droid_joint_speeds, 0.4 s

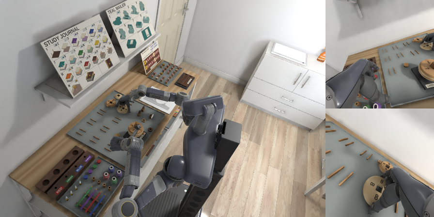R joints 62 69 -80 79 63 -57 23, 600 -332 19, 2 17 -99, 100 -7 1, 64, tips 15 -8 124, 15 99 126, 6 43 71, -9 40 63, -21 39 57. L joints 57 97 -69 124 78 -74 78, 422 100 197, 0 -34 -94, -100 1 0, 59, tips 15 3 124, 15 -97 126, 6 -44 74, -10 -41 66, -21 -40 59. Torso joints 476. Base. Camera 106 822 1321, 12 -70 -70, -94 -31 15

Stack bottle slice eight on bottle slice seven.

[0.02, 0.09, 0.00, 0.07, 0.05, -0.05, 0.06, 0.49, 0.000, 0.000, 0.000, 0.000, 0.000, 0.000, 0.000, 0.000, -0.003, -0.002, 0.002, -0.005, 0.000, 0.001, -0.002, 0.00, 0.01, 0.01, 0.00, 0.01, -0.01, 0.00, 0.39, 0.000, 0.000, 0.000, 0.000, 0.000, 0.000, 0.000, 0.000, 0.000, 0.000, 0.000, 0.000, 0.000, 0.000, 0.000, -0.003, 0.000, 0.000, 0.000]
